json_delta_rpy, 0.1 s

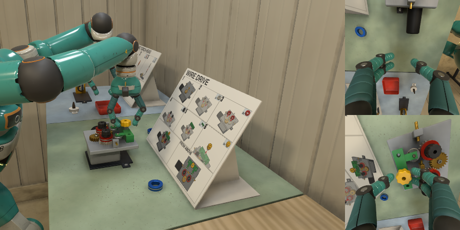R 507 77 119, 0 1 -100, -96 -29 0, 35, tips 0 -27 146, 12 26 147, -12 25 147. L 378 235 169, -1 0 -100, -88 -48 1, 35, tips 0 26 145, 12 -25 147, -12 -26 147. Base. Camera 740 -747 444, -10 94 -33, 99 12 4

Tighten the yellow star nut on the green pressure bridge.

{"right": {"position": {"x": 0.4, "y": -0.1, "z": 0.2}, "rotation": {"roll": -0.3, "pitch": -0.1, "yaw": 12.5}, "grip": 0.27}}
